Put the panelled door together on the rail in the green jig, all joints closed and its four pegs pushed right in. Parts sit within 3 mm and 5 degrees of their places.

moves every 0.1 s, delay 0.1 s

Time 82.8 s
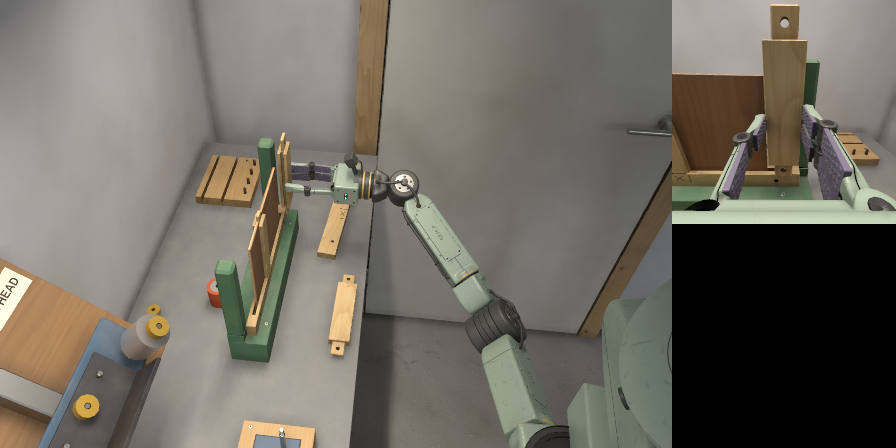C546 R481716493401500511511500599044e586744412

R489503500499500500500
R494501497
R497500493
R499501494
R500501496501500500500
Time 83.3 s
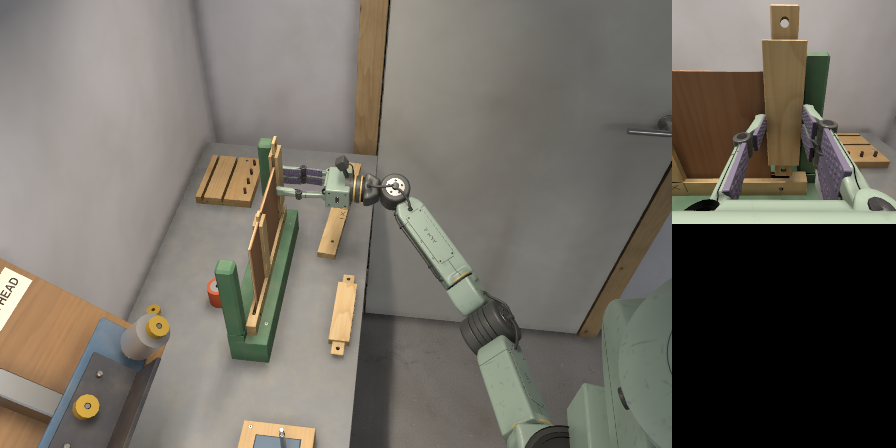C546 R477717491401500512512501599044e584745412

R500501497
R500500498501499500500
hold
hold
hold
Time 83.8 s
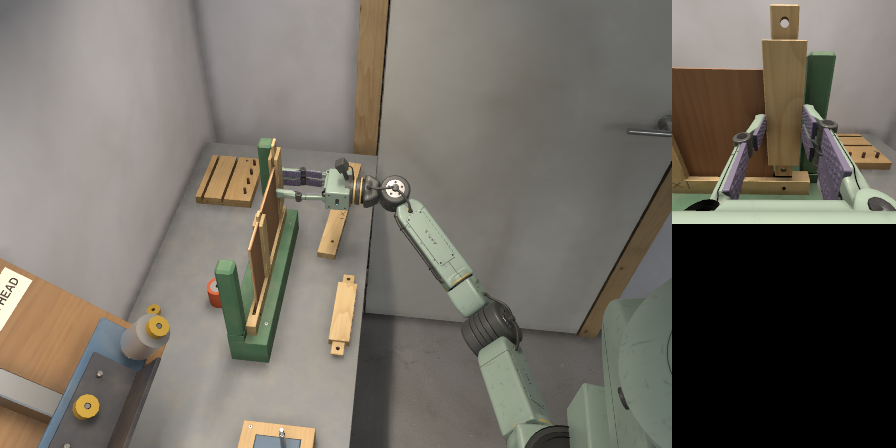C546 R477718491401500511511500599044e585746412

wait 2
R500503500500501500500
R499507501500501499500
R499510501500500498500
R498512500500500498500
R499515500
R499518500
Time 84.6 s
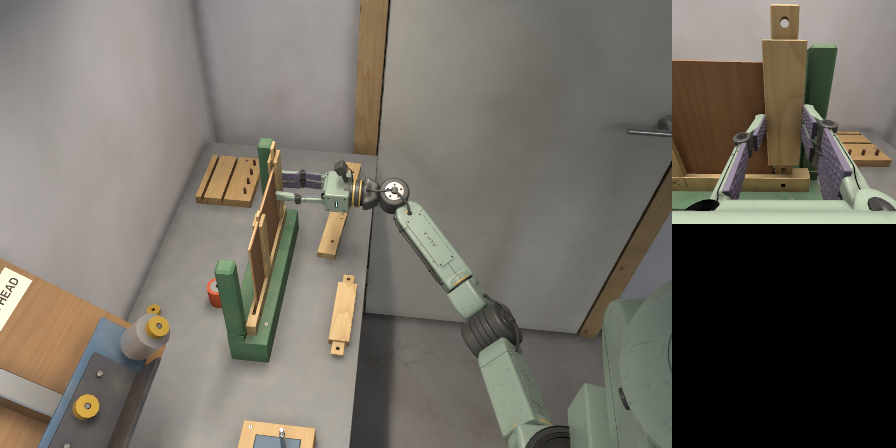C546 R477720491401501512512499599044e585747411

R498520501
R498521501500500497500
R498519501
R498516501500500497500
R498513501
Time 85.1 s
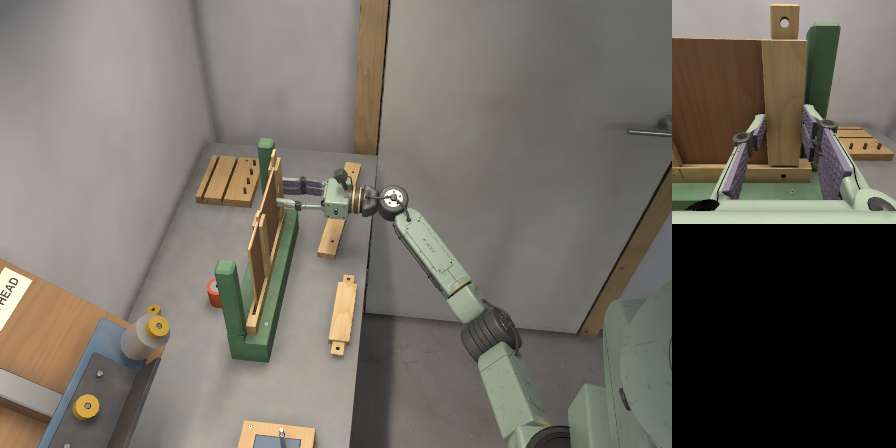C546 R477726491401501512512499599044e585750410

hold
R498512501
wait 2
R498509501
R499506501500500499500
R500504501
R500502501500500500517
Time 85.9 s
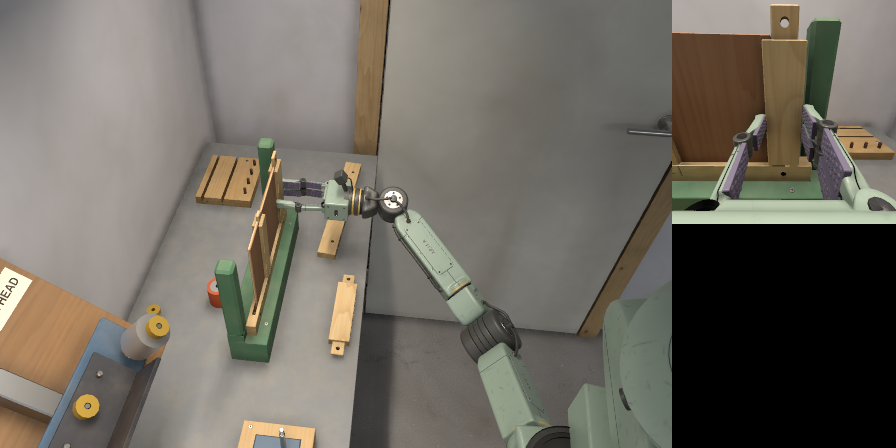C546 R477726491401500512512499599044e585751410

hold
hold
R500500500
hold
hold
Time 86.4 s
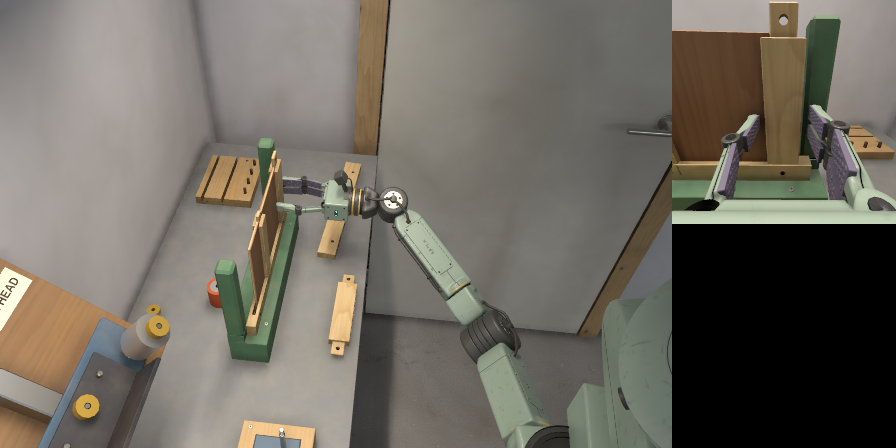C546 R477726491401500512512499599061e585751410

R501500500
R508500499
R515500498
R517500498
R513500498
R507500499
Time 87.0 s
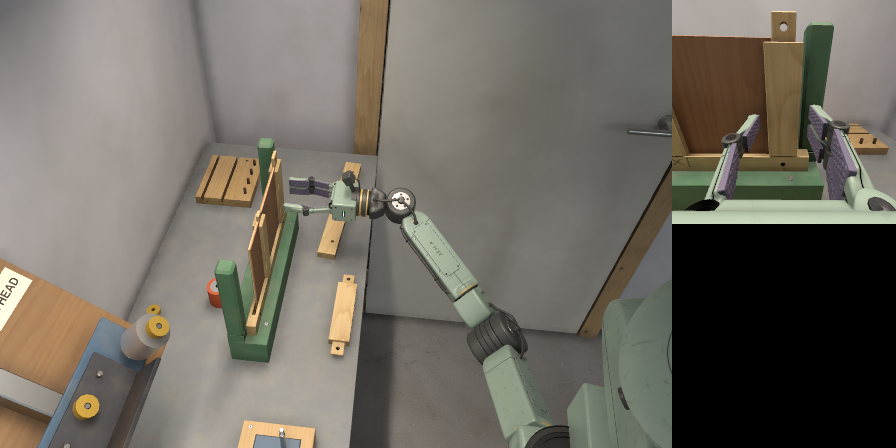C546 R483726490401500512512499599061e590753410

R504500500
R502500500
hold
hold
R502502499498501498506
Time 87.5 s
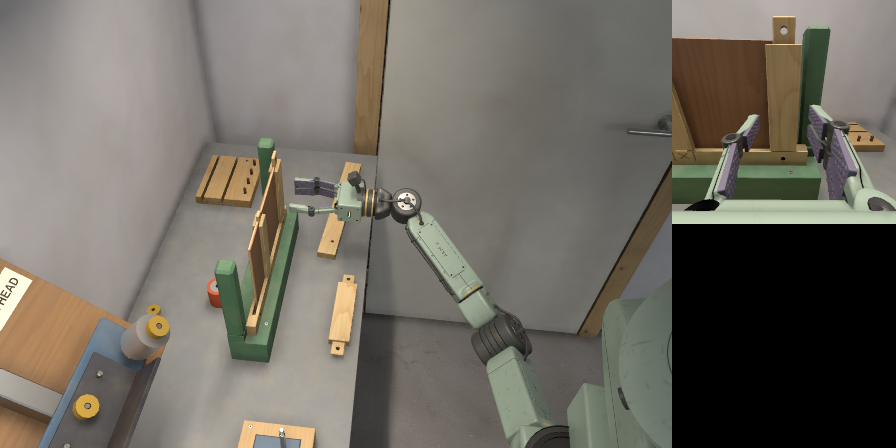C546 R484726490401500512512499599061e591753409

R504503498497503496500
R507505496495506493500
R509507494493508490500
R510508493492510489500
R510508492491511489500
